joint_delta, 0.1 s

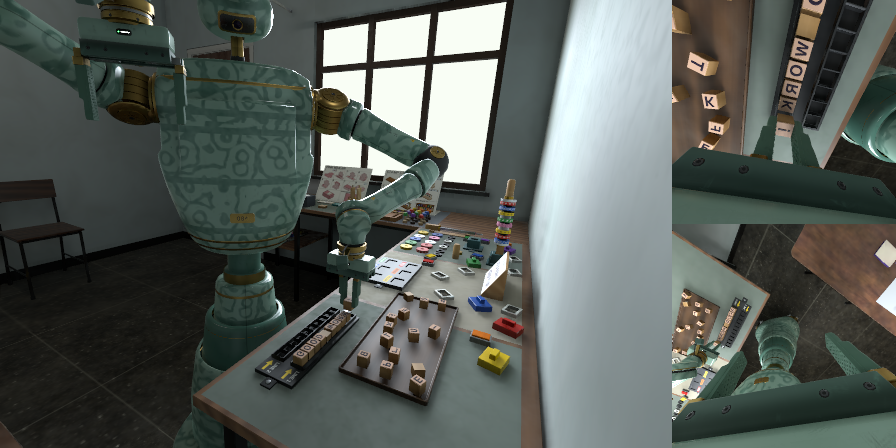R joints 124 39 -95 113 -102 114 -144, 385 -147 469, 0 0 -100, 0 -100 0, 110. L joints 54 58 -100 122 68 -80 53, 274 251 59, -1 1 -100, -71 -70 0, 21. Torso joints 384. Base. Camera 965 6 437, -93 27 -24, 27 96 4

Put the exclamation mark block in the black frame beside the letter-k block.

L485489497475481520486492
